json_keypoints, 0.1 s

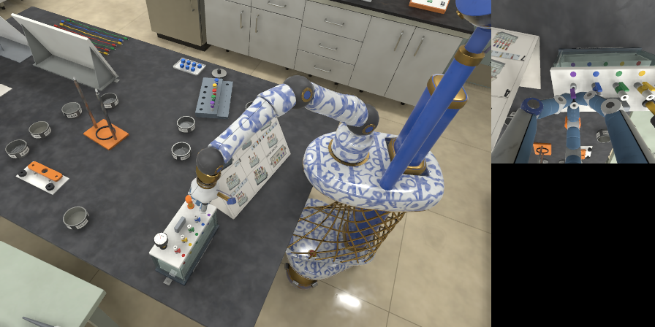R 582 327 998, 16 -6 -99, 77 63 9, 5, tips 0 -9 145, 9 6 147, -10 6 146. Base. Camera 426 884 1924, 3 -63 -78, -100 -9 4
{"arm": {"points": [563.3, 333.8, 1116.3, 572.2, 319.0, 996.9, 591.9, 335.0, 999.1], "thumb": [0.0, -9.4, 145.0], "index": [9.4, 5.6, 146.6], "middle": [-10.1, 6.2, 146.0]}, "base": [0.0, 0.0, 0.000]}

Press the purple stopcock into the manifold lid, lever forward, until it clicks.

{"arm": {"points": [563.6, 327.6, 1113.2, 571.1, 318.2, 993.0, 593.0, 335.6, 996.3], "thumb": [1.0, 6.3, 136.1], "index": [-16.6, -7.6, 127.6], "middle": [12.7, -4.2, 131.1]}, "base": [-0.2, -0.1, -0.001]}
